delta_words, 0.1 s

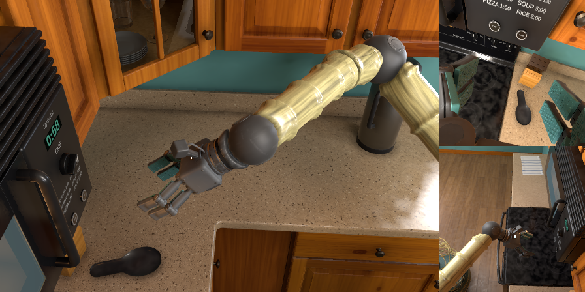R -127 621 570, -80 59 5, 6 0 100, 91. Camera 665, 0 66 75, 100 0 0

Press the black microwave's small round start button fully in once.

R right 18 up 6 near 1 tipright 1 open 21
